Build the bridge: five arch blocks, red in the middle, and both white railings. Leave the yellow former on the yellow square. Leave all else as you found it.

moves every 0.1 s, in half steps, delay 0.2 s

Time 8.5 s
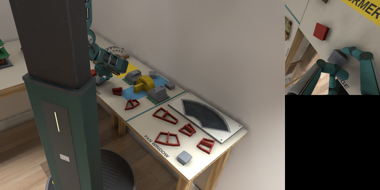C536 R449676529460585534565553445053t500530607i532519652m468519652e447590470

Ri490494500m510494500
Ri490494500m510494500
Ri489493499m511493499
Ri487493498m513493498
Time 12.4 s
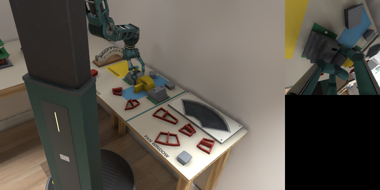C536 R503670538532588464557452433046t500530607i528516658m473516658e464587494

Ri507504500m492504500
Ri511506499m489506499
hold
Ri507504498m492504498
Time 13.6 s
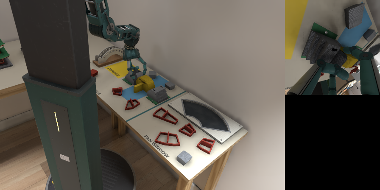C536 R503671538532588464557452433060t500530607i537521653m463521653e464587494

R551464482502452502500
R565476477500438502500
R569482477500434502500
R569484477500434504500
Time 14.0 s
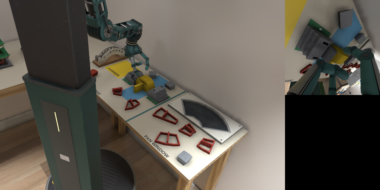C536 R508663536537588472568453444060t500530607i537521653m463521653e463588490

R569484479500434504500
R571484479498434502500
R569484477498434502500
R569484479498434502500
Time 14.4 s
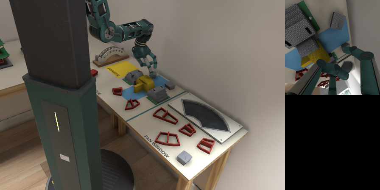C536 R523659532543590491587456480060t500530607i537521653m463521653e466588488

R569484479498434502500
R569486479498436502500
R563486481498440502500
R549488486498450502500
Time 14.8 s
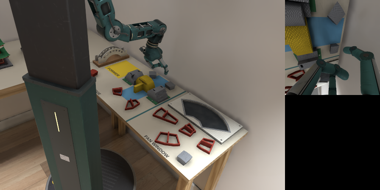C536 R537656528541590511588457522060t500530607i537521653m463521653e474586489

R535492489498464502500
R518496495498482500500
hold
hold
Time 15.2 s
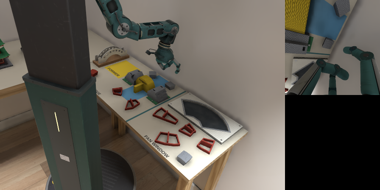C536 R547654525533591524575459552060t500530607i537521653m463521653e483583490

hold
hold
R500510500e502510500
R500526500e502526500
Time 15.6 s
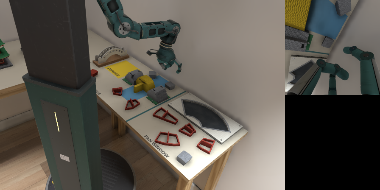C536 R548653524533591524574459554060t500530607i537521653m463521653e484582490

R500542500e502540500
R502550500e502544502
R502552500e504544502
R500548500e502544500
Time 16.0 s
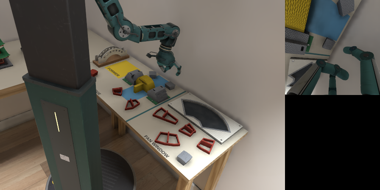C536 R548658524533591524574459554060t500530607i537521653m463521653e484587491

R500534500e498544500
R498516500e498530498
hold
R500498500
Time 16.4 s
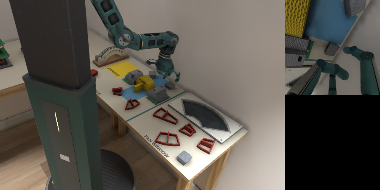C536 R548668524533591524574459554060t500530607i537521653m463521653e484596491

hold
hold
R500518500
R500534500500498502500
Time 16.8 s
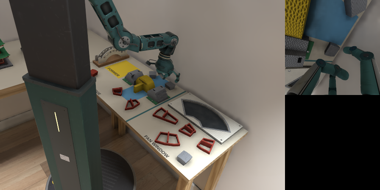C536 R548668524533591524574459554060t500530607i537521653m463521653e484597490

R500542500
R502538500
R500536498
R500530498
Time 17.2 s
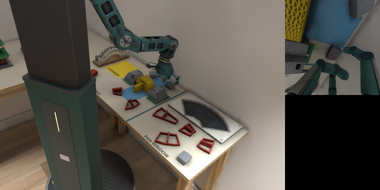C536 R548674524532591524574460554060t500530607i537521653m463521653e486596491

R500518500
hold
hold
hold
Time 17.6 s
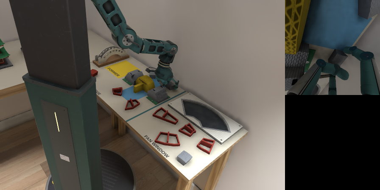C536 R548680524532591524574460554060t500530607i537521653m463521653e488595492

Ri490494502m511494501
Ri492496503m508496503
Ri492496503m508496503
Ri490494501m510494501
Ri488493499m512493499
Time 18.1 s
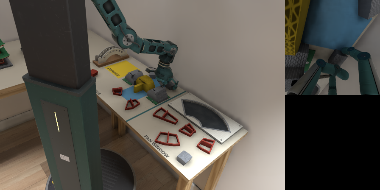C536 R548680524532591524574460554051t500530607i531518654m469518654e488595492

Ri487492498m513492498
Ri486492497m514492497
hold
Ri486492496
hold
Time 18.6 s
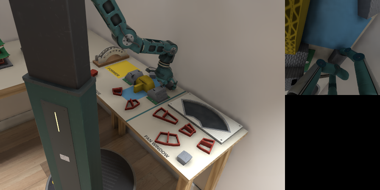C536 R548679524533591525573459554046t500530607i528516657m472516657e488595492

hold
R498478500
R496452500498496502500
R486430501494478504500
R472424502491458509500
